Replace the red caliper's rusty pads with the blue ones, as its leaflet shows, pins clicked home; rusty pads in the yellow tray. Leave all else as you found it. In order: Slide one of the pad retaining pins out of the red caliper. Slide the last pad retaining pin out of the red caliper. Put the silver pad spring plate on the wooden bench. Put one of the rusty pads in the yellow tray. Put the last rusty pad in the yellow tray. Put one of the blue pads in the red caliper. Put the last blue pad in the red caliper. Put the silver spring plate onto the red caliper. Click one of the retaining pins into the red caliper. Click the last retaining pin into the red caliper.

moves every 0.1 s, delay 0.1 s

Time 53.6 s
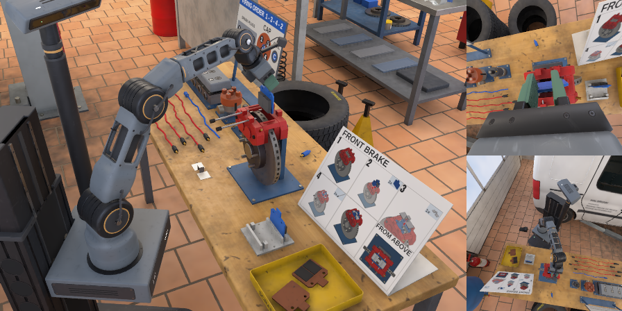C536 R532668574554581523540500408026e443644506

R500499499
hold
hold
hold
R500503499501500500500
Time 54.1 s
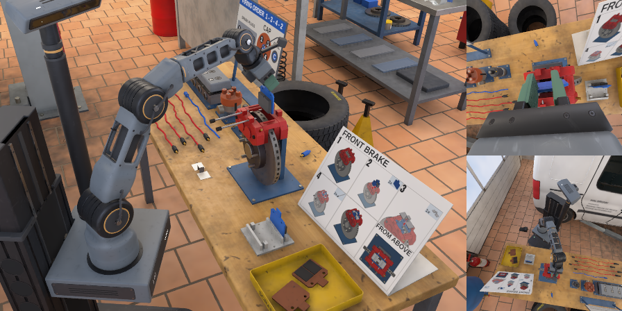C536 R532668574554581523540500408026e443644506

R501507499
R501508499
R500508499
R500506499
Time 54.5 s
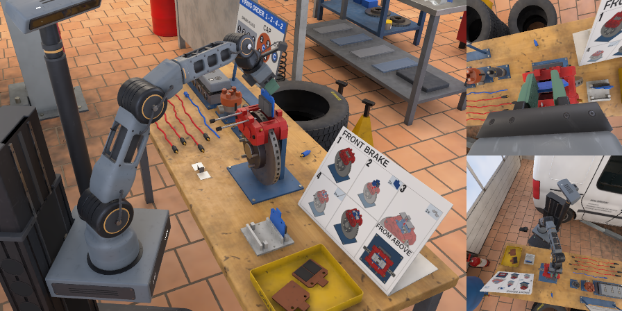C536 R532671573554580524540501408026e443643505

R501504500
R503502501
R503501501
R502502500
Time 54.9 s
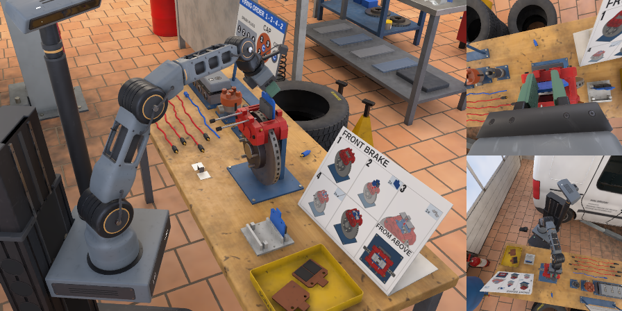C536 R533673574554580524540501408026e443644506

R500505500500500499500
R500506500
R500504500
R500502500
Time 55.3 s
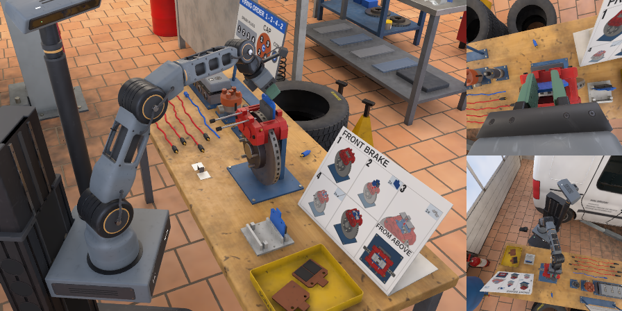C536 R533675574555580524539500408026e443644506

hold
hold
R500506500
R500513500
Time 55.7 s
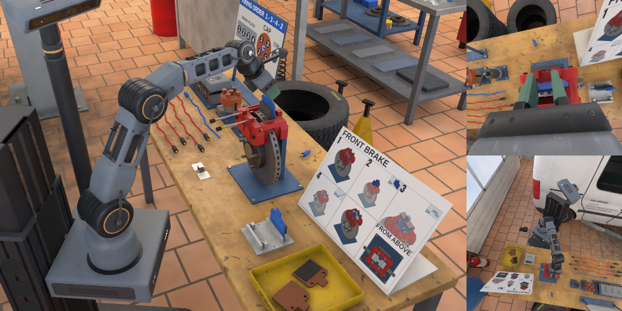C536 R533676574555580524539500408026e443644506

R500516500
R500517500
R500515500
R500511500
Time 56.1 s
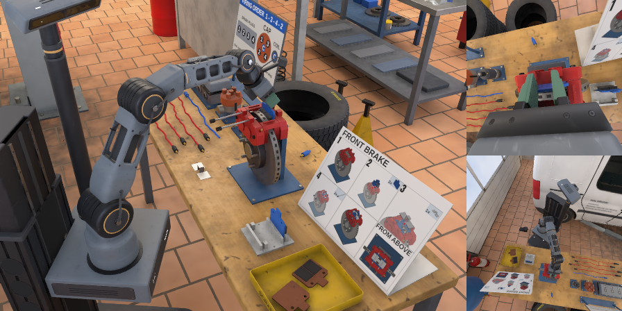C536 R533684574555580524539500408026e443643505

hold
hold
R500503500500500500520
hold
hold
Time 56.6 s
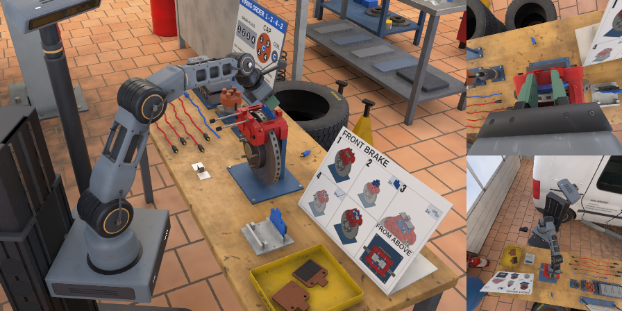C536 R533685574556580524539500408026e443643505

hold
R500501499
hold
R500499499
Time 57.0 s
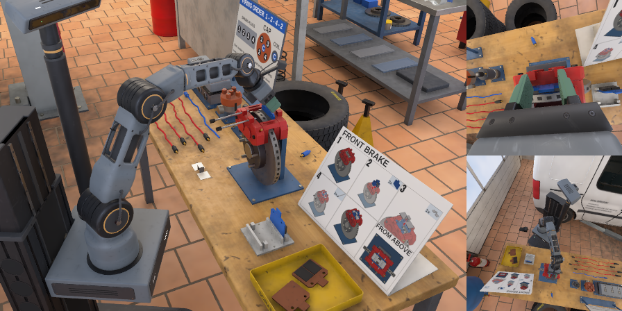C536 R533685574555580524539500408046e443643505

R499489499
R498478496500500500530
R497476484500501497500
R498481471500503494500
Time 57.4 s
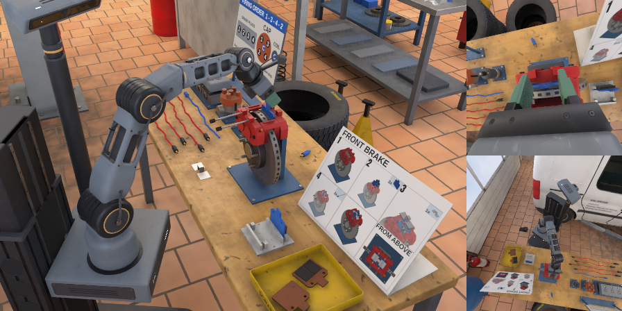C536 R533679572556579524539500408046e442643505

R499491459499504491500
R500501453499503490500
R500506451500503489500
R499508450501502489500
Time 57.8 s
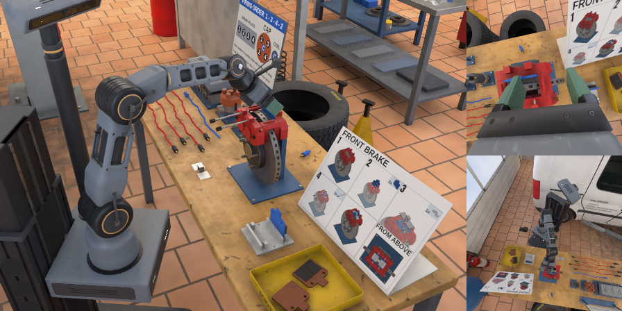C536 R532677554568571520534494406076e433637494

R499512451501501491500
R500517454501501492500
R500522457501500493500
R499527459500499495500
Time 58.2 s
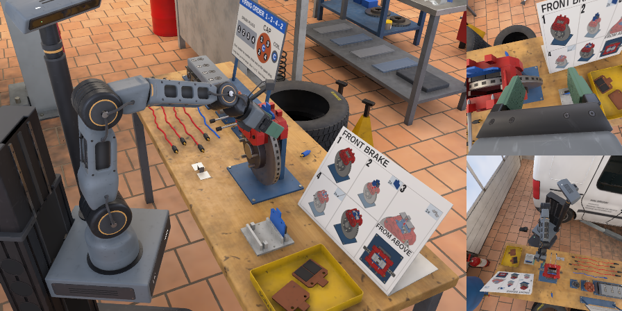C536 R531683533577560520532491406076e422633483

R499532462500498497500
R499536467501497499500
R499538471501497500500
R499541473502498501500
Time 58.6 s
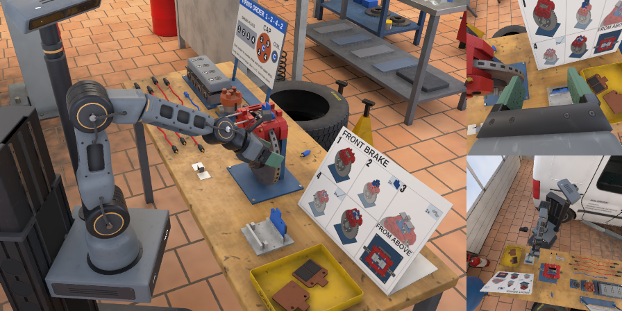C536 R530698517579557524535490407076e418633480

R499543474502498502500
R499543475503498503500
R499540478504499503500
R499535481504499503500
